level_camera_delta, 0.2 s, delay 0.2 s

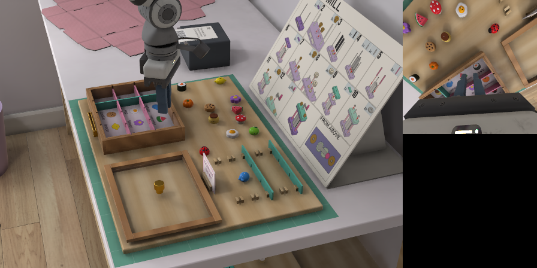R -86 723 1190, 0 100 0, -24 0 -97, 15. Base. Camera 795, -1 56 83, 100 1 0

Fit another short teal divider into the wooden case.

R593500423499559501495 B500500500
